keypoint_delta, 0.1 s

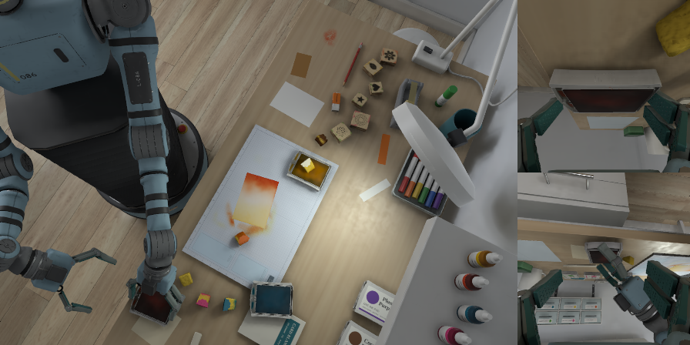R -388 987 3, 72 64 -27, 35 0 94, 112. L -277 1065 -45, -23 77 -60, 93 0 -36, 111. Camera 1087, 0 96 28, 100 0 0

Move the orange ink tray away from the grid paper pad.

R500500500501500504498500496 L501505501492499503511500495
